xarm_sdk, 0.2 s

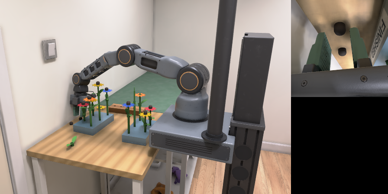R 665 -21 34, 0 21 -98, -100 -1 0, 32. Base. Camera -130 997 544, 36 -88 -31, -93 -38 1
arm.set_servo_cartesian([665.5, -20.6, 34.4, 179.9, 12.1, -89.4])
arm.set_gripper_position(288)
base.move(0.0, 0.0, 0.0)

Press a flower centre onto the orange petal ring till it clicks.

arm.set_servo_cartesian([665.5, -20.6, 22.3, 179.9, 12.1, -89.4])
